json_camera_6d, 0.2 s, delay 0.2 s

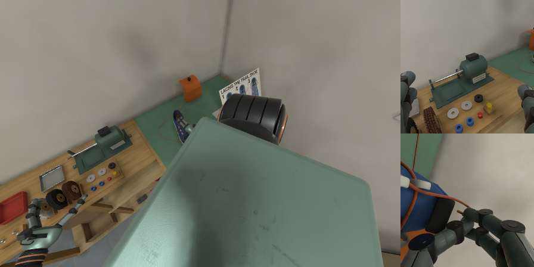R -133 -99 897, -65 -68 34, -30 -19 -94, 0, tips 0 0 142, 12 3 145, -12 -1 144. L -538 260 515, -20 -70 68, 97 -2 26, 126, tips 0 75 145, 12 -74 147, -12 -74 147. Base. Head -62 57. Camera 1649, 0 -54 -84
{"right": {"position": [-0.133, -0.099, 0.897], "rotation": [-0.702, 0.708, 0.080, -0.297, -0.189, -0.936], "gripper": 0.000, "thumb": [0.000, 0.000, 0.142], "index": [0.012, 0.003, 0.145], "middle": [-0.012, -0.001, 0.144]}, "left": {"position": [-0.538, 0.260, 0.515], "rotation": [0.167, -0.709, -0.685, 0.966, -0.020, 0.257], "gripper": 0.126, "thumb": [0.000, 0.075, 0.145], "index": [0.012, -0.074, 0.147], "middle": [-0.012, -0.074, 0.147]}, "base": [0.000, 0.000, 0.000], "head": [-1.089, 0.998]}

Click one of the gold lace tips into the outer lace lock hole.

{"right": {"position": [-0.127, -0.102, 0.878], "rotation": [-0.663, 0.746, 0.059, -0.376, -0.264, -0.888], "gripper": 0.000, "thumb": [0.000, 0.022, 0.126], "index": [0.012, -0.018, 0.133], "middle": [-0.012, -0.019, 0.133]}, "left": {"position": [-0.538, 0.260, 0.515], "rotation": [0.168, -0.708, -0.686, 0.966, -0.019, 0.257], "gripper": 0.126, "thumb": [0.000, 0.075, 0.145], "index": [0.012, -0.074, 0.147], "middle": [-0.012, -0.074, 0.147]}, "base": [0.000, 0.000, 0.000], "head": [-1.087, 0.999]}
